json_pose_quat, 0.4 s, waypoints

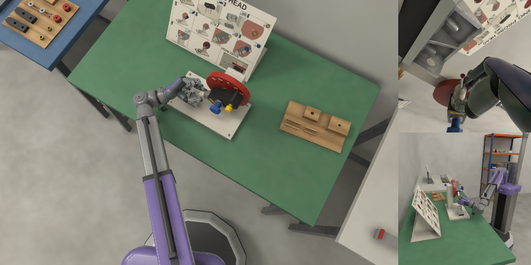R 713 25 151, -31 -94 16, 94 -28 17, 23, tips 15 25 122, 23 64 123, 5 62 123, -8 29 65, -17 31 56. Base. Camera 264 -26 1201, 27 4 -96, 11 -99 -1
{"arm": {"position": [0.713, 0.025, 0.151], "rotation": [0.497, 0.554, 0.332, -0.579], "gripper": 0.023, "thumb": [0.015, 0.025, 0.122], "index": [0.023, 0.064, 0.123], "middle": [0.005, 0.062, 0.123], "ring": [-0.008, 0.029, 0.065], "little": [-0.017, 0.031, 0.056]}, "base": [0.000, 0.000, 0.000]}

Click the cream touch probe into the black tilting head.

{"arm": {"position": [0.725, 0.071, 0.156], "gripper": 0.038, "thumb": [0.015, 0.021, 0.122], "index": [0.023, 0.074, 0.123], "middle": [0.006, 0.074, 0.123], "ring": [-0.009, 0.030, 0.075], "little": [-0.018, 0.031, 0.065]}}
